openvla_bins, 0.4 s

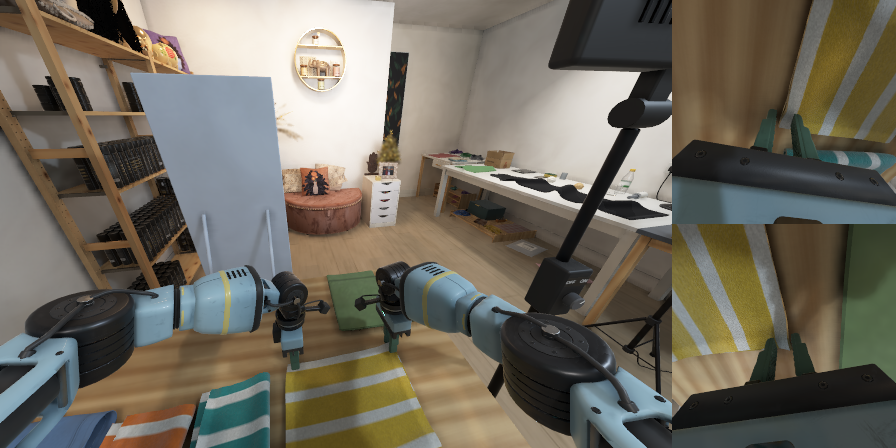R 151 330 621, 3 95 32, -22 -31 93, 22. L -105 349 579, 1 95 33, 20 32 -93, 22. Base. Head 6 26. Camera 877, 0 -90 -44

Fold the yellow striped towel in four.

126 114 131 145 127 131 51 126 116 130 145 126 132 50 128 128 128 128 128
